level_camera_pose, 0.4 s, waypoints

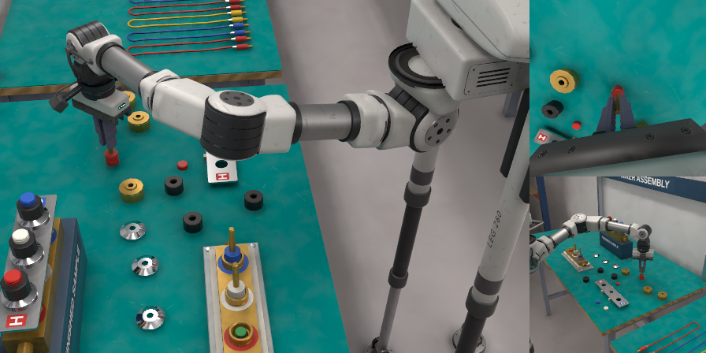R -312 896 1093, 0 100 0, -83 0 56, 9. Base. Camera 959, 0 67 74, 100 0 0
R422724523500600500417500556009 B500500500

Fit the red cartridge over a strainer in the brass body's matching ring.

R440705493500600500417500556000
